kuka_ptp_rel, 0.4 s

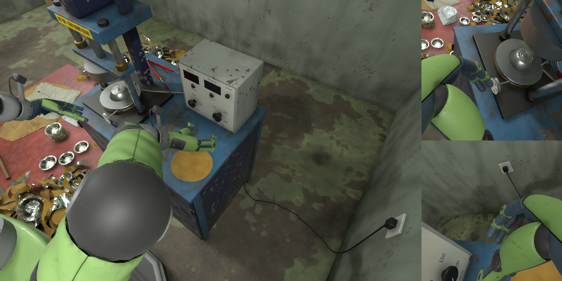R joints -3 47 27 112 69 -74 27, 707 -86 849, 80 20 -57, 10 -97 -21, 74, tips 15 -4 144, 23 86 144, 6 86 144. L joints -17 -2 -12 147 83 -30 6, 499 251 905, 59 -45 -67, -19 -89 42, 118, tips 15 27 141, 23 -110 144, 6 -110 144. Torso joints 342. Camera 373 -425 1459, 43 38 -82, 61 -79 -5

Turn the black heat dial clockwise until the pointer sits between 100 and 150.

R: PTP_REL {A1 -2.58, A2 4.72, A3 -1.84, A4 -3.31, A5 -2.28, A6 -3.49, A7 3.78}
R: GRIP(74.3)
